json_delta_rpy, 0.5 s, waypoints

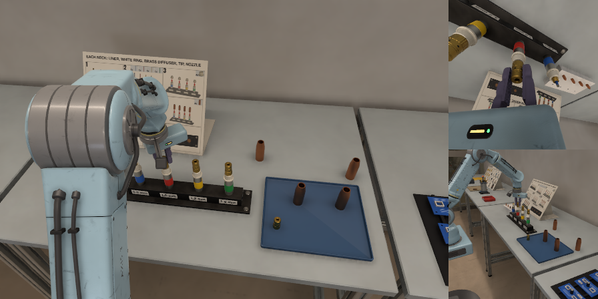R 581 39 145, -1 0 -100, -56 83 1, 18. Base. Camera 48 -173 717, 71 6 -70, 6 -100 -3

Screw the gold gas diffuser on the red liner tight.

{"arm": {"position": {"x": 11.2, "y": -1.0, "z": -1.1}, "rotation": {"roll": -0.7, "pitch": -0.3, "yaw": -66.3}, "grip": 0.01}, "base": {"forward": 0.0, "left": -0.1, "turn_left": 0.0}}
